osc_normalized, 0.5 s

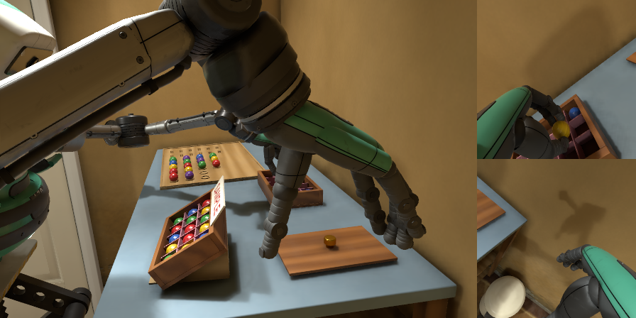R 520 -377 216, 0 0 -100, 100 0 0, 96, tips 15 -12 123, 21 106 124, 4 106 125, -13 107 122, -28 104 102. L 687 174 82, 23 -3 -97, -97 12 -23, 22, tips 15 -28 124, 24 -65 126, 6 -65 126, -10 -42 57, -22 -42 52. Base. Camera 379 -637 377, 21 94 -28, 97 -23 -5

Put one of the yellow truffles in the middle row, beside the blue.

[0.000, 0.000, 0.000, 0.000, 0.000, 0.000, -1.00, 0.000, 0.000, 0.000, 0.000, 0.000, 0.000, 0.000, 0.000, 0.000, 0.000, 0.000, 0.000, 0.000, 0.000, 0.000, 0.068, -0.088, -0.035, 0.008, -0.006, 0.035, 0.85, 0.000, 0.000, 0.000, 0.000, 0.000, 0.000, 0.000, 0.000, 0.000, 0.000, 0.000, 0.000, 0.000, 0.000, 0.000, 0.000, 0.000, 0.000]
